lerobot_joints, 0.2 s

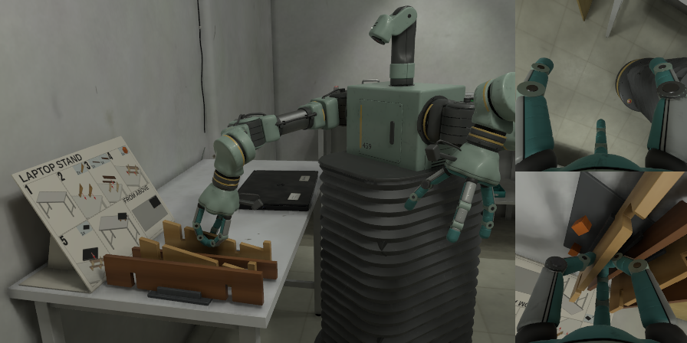R joints 84 3 -82 66 107 -126 63, 616 -27 812, 23 -25 -94, 74 67 0, 4, tips 0 -16 145, 7 5 143, -3 5 144. L joints 94 98 -70 139 -111 105 -70, 305 390 920, 31 -15 -94, 16 -97 20, 142, tips 0 82 147, 70 -41 147, -71 -41 146. Torso joints 226. Base. Camera 976 886 1245, -47 -84 -27, -87 49 -5
{"right_j1.pos": 84.1, "right_j2.pos": 2.5, "right_j3.pos": -81.7, "right_j4.pos": 66.2, "right_j5.pos": 106.9, "right_j6.pos": -126.2, "right_j7.pos": 62.6, "right_grip.pos": 3, "right_thumb_x.pos": 0.0, "right_thumb_y.pos": -16.2, "right_thumb_z.pos": 144.8, "right_index_x.pos": 6.6, "right_index_y.pos": 5.3, "right_index_z.pos": 143.0, "right_middle_x.pos": -2.7, "right_middle_y.pos": 5.0, "right_middle_z.pos": 144.5, "left_j1.pos": 93.7, "left_j2.pos": 98.3, "left_j3.pos": -70.0, "left_j4.pos": 138.7, "left_j5.pos": -111.1, "left_j6.pos": 104.7, "left_j7.pos": -69.9, "left_grip.pos": 100, "left_thumb_x.pos": 0.0, "left_thumb_y.pos": 82.1, "left_thumb_z.pos": 146.6, "left_index_x.pos": 70.4, "left_index_y.pos": -40.8, "left_index_z.pos": 146.9, "left_middle_x.pos": -70.7, "left_middle_y.pos": -41.1, "left_middle_z.pos": 146.4, "t1.pos": 225.8, "forward.pos": 0.0, "left.pos": 0.0, "turn_left.pos": 0.0}

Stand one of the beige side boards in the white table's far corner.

{"right_j1.pos": 85.4, "right_j2.pos": 2.6, "right_j3.pos": -81.8, "right_j4.pos": 66.4, "right_j5.pos": 108.7, "right_j6.pos": -127.3, "right_j7.pos": 63.2, "right_grip.pos": 30, "right_thumb_x.pos": 0.0, "right_thumb_y.pos": 18.3, "right_thumb_z.pos": 119.3, "right_index_x.pos": -28.1, "right_index_y.pos": -16.1, "right_index_z.pos": 103.6, "right_middle_x.pos": 33.7, "right_middle_y.pos": -19.1, "right_middle_z.pos": 98.9, "left_j1.pos": 93.7, "left_j2.pos": 98.3, "left_j3.pos": -70.0, "left_j4.pos": 138.8, "left_j5.pos": -111.1, "left_j6.pos": 104.7, "left_j7.pos": -69.9, "left_grip.pos": 100, "left_thumb_x.pos": 0.0, "left_thumb_y.pos": 82.0, "left_thumb_z.pos": 146.6, "left_index_x.pos": 70.7, "left_index_y.pos": -40.6, "left_index_z.pos": 147.0, "left_middle_x.pos": -70.7, "left_middle_y.pos": -41.2, "left_middle_z.pos": 146.3, "t1.pos": 225.8, "forward.pos": 0.0, "left.pos": 0.0, "turn_left.pos": 0.0}
